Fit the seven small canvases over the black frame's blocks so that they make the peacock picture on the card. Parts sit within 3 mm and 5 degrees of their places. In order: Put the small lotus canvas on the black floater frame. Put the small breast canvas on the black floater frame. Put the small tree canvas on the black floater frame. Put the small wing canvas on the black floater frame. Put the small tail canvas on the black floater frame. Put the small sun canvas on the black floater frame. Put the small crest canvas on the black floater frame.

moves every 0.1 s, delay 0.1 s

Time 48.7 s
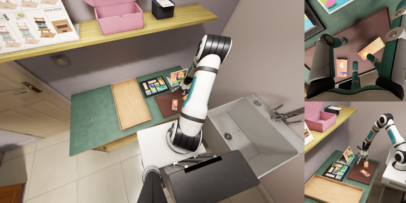C560 R581711402505598518554512416070t500457647i612464630m525535647r475535647l387463629e558562339

R541522483488496503500
R526517489491497503500i502499498l498499498
R513511494494499502500
R504504497
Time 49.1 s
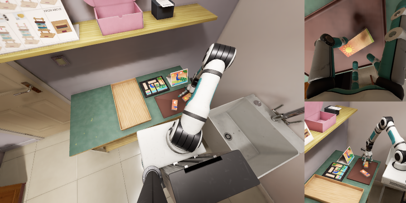C560 R595719396500600502558502419070t500457647i612464630m525535647r475535647l388464630e569572342

R500500498499500500500i501500499l499500499
hold
hold
hold
hold
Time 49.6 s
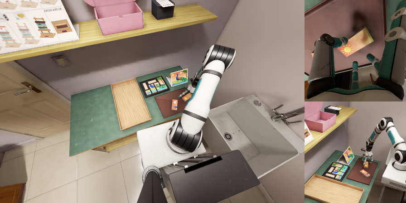C560 R596720395500600500558500419070t500457647i611464631m525535647r475535647l387463629e571574342

Ri502499498
R499499500
hold
Ri501500499
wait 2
R499507498
R499514498
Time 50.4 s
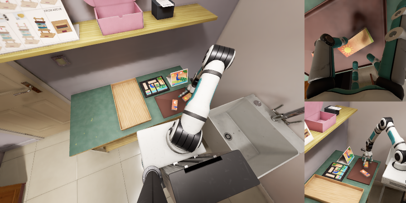C560 R596720395500600500558500418070t500457647i612464630m525535647r475535647l387463629e571574342

R500518499i502499498
R500517499t500502500m499498500r501499500
R500514499t500505500m497496500r503496500
R500510499t500505500i501500499
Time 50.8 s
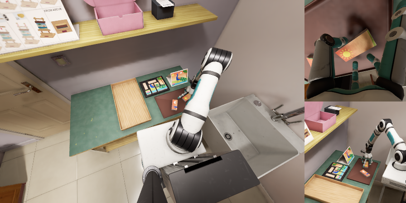C560 R596727395499600500558500418070t500457647i612464630m525535647r475535647l387463629e572579345

Rt500505500m497496500r503496500
Rt500505500m497496500r503496500
Rt500505500m497496500r503496500
R499499499t500505500m497496500r503496500
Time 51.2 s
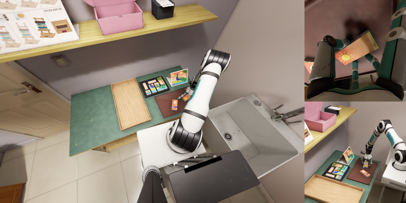C560 R596730395500600500558500418059t500463647i612464630m522530647r478531647l387463629e572582346

Rt500502500m499499500r500499500
R499495499t500502499i500499500m499498499r500499499l503501502
R500489499i499500501l504501503
R499482499501499499500l504501504
